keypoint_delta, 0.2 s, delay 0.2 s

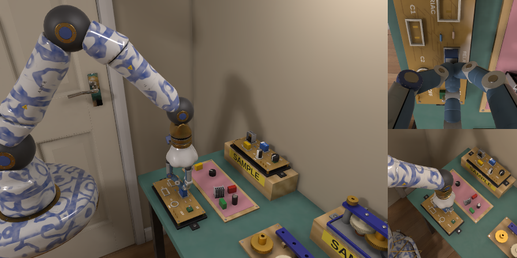R -43 597 720, 0 100 0, 100 0 -3, 0, tips 0 -5 146, 4 4 146, -6 4 146. Base. Camera 658, -1 49 87, 100 2 0

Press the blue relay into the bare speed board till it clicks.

R500497499463500501535501498t500525483i469481473m530482474 B500500500
